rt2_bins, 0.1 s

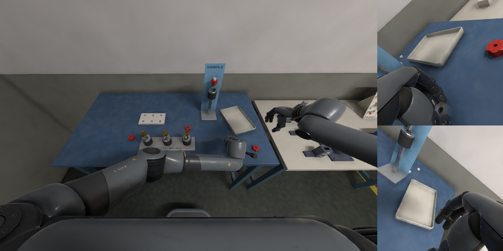R 501 -401 223, 0 1 -100, 100 0 0, 43, tips 16 17 123, 26 77 124, 6 76 124, -13 40 67. L 475 -243 29, 0 0 -100, -97 24 0, 20, tips 17 -29 123, 25 -66 125, 6 -66 124, -13 -41 59. Base. Head 0 52. Camera 125 -1 697, 62 0 -79, 0 -100 0

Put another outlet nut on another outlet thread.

0 128 128 128 128 128 128 141 128 128 128 128 128 128 128 128 128 128 128 128 126 129 136 130 120 110 239 128 128 128 128 128 128 128 128 128 128 128 128 128 128 128 128 128
